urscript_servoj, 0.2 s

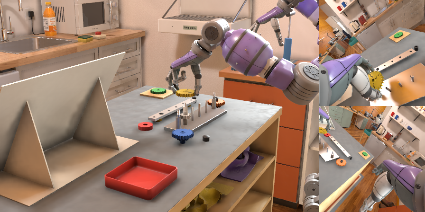R joints 156 17 -80 126 -87 100 -71, 353 38 215, 0 0 -100, 100 0 0, 96, tips 15 -12 123, 21 106 124, 4 106 125, -13 107 122. L joints 83 68 -22 87 75 -83 -3, 551 444 118, 0 0 -100, -98 18 0, 57, tips 16 -8 124, 24 -79 125, 6 -79 125, -10 -42 56. Torso joints 352. Base. Camera 189 1698 489, 32 -90 -31, -94 -34 -1
servoj([2.7167, 0.2881, -1.3895, 2.1979, -1.5157, 1.7369, -1.2313]) # right
rq_move(0) # right
set_thumb([0.015, -0.012, 0.123]) # right
set_index([0.021, 0.106, 0.124]) # right
set_middle([0.004, 0.106, 0.125]) # right
set_ring([-0.013, 0.107, 0.122]) # right
servoj([1.4540, 1.1824, -0.3793, 1.5190, 1.3071, -1.4545, -0.0597]) # left
rq_move(105) # left
set_thumb([0.016, -0.008, 0.124]) # left
set_index([0.024, -0.079, 0.125]) # left
set_middle([0.006, -0.079, 0.125]) # left
set_ring([-0.010, -0.042, 0.056]) # left
set_torso([0.352])
set_base([0.000, 0.000, 0.0000])

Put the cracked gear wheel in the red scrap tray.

servoj([1.5613, 1.1314, -0.4106, 1.3713, 1.2261, -1.4850, -0.1052]) # left
rq_move(144) # left
set_thumb([0.016, -0.022, 0.124]) # left
set_index([0.023, -0.072, 0.125]) # left
set_middle([0.006, -0.072, 0.124]) # left
